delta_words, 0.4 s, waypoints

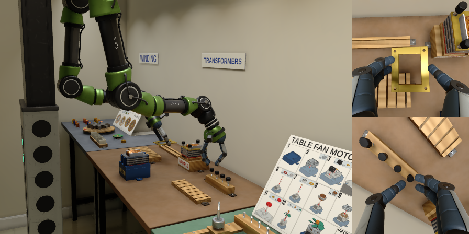R 158 426 1372, -5 100 1, -96 -5 28, 19, tips 0 -18 146, 12 17 147, -12 17 146. L -46 412 1668, 46 87 21, 34 5 -94, 72, tips 0 46 145, 12 -40 147, -12 -47 147. Base. Camera 1340, 0 17 98, 100 -2 0

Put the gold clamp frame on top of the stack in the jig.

R right 0 open 1t500500500i500500500m500500500 L left 62 up 38 near 108 tipnear 1 tipright 3 close 15t500495500i500501500m500508500 B500500500
